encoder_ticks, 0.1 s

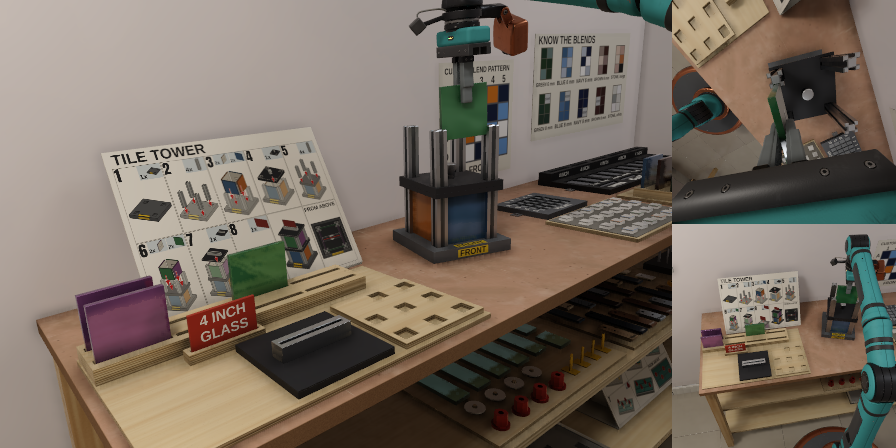R joints -3 1 77 -2 102 99, 643 19 315, 0 -4 -100, 99 -12 0, 8. Base. Camera -189 708 371, 87 -42 -27, -45 -89 -5
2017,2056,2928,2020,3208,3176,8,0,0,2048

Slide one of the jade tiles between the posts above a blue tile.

2031,2049,2957,2044,3183,3167,0,0,0,2048
